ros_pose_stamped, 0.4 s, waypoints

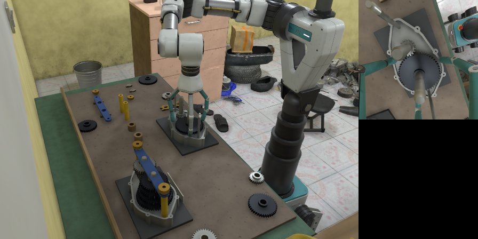R 503 15 918, 0 0 -100, -67 75 0, 110, tips 0 -62 199, 54 31 199, -51 29 199. Base. Camera 870 830 1563, -31 -76 -57, -93 37 1
pose: {position: {x: 0.5026, y: 0.0149, z: 0.9180}, orientation: {x: 0.357, y: -0.934, z: -0.001, w: 0.001}}
gripper: {position: 0.1096}
thumb: {thumb_x: 0.0000, thumb_y: -0.0624, thumb_z: 0.1994}
index: {index_x: 0.0543, index_y: 0.0315, index_z: 0.1993}
middle: {middle_x: -0.0505, middle_y: 0.0293, middle_z: 0.1994}
base: {forward: 0.0000, left: 0.0000, turn_left: 0.000}

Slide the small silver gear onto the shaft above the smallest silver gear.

pose: {position: {x: 0.5025, y: 0.0150, z: 1.0249}, orientation: {x: 0.357, y: -0.934, z: -0.001, w: 0.001}}
gripper: {position: 0.1101}
thumb: {thumb_x: 0.0000, thumb_y: -0.0615, thumb_z: 0.1994}
index: {index_x: 0.0533, index_y: 0.0305, index_z: 0.1993}
middle: {middle_x: -0.0527, middle_y: 0.0301, middle_z: 0.1994}
